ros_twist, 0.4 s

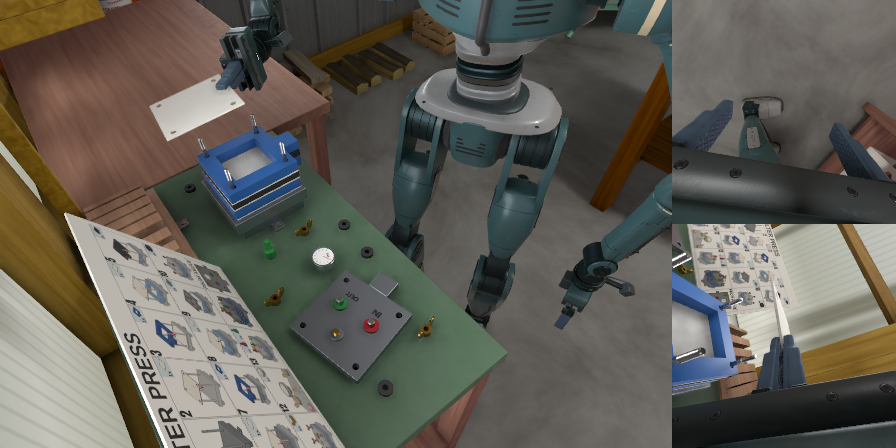R 319 -412 1093, 98 21 0, 3 -14 99, 2. L 97 327 495, -1 -1 -100, 99 -17 -1, 110. Camera 853 134 1533, -55 -35 -75, -46 88 -7

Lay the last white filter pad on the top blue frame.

right_twist: {linear: {x: -0.021, y: 0.131, z: -0.092}, angular: {x: -0.26, y: -0.08, z: 0.18}}
right_gripper: {position: 0.000}
left_twist: {linear: {x: 0.000, y: 0.000, z: 0.000}, angular: {x: 0.00, y: 0.00, z: 0.00}}
left_gripper: {position: 0.110}
